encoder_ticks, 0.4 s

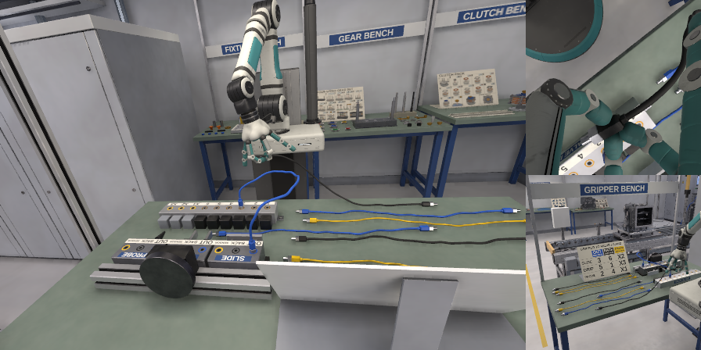R joints 15 -11 143 17 51 -23, 351 -15 170, 1 23 -97, 100 -6 0, 13, tips 0 -16 132, 100 -32 140, 8 11 131, -8 11 132, -91 -29 145. Torso joints 659. Base. Camera 1152 87 473, -90 -14 -41, -10 99 -11
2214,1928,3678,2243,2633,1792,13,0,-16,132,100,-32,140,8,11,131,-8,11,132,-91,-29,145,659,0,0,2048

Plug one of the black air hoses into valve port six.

2073,2041,3660,2296,2510,1869,1,0,-6,124,100,-33,139,5,3,125,-5,2,126,-91,-29,145,659,0,0,2048
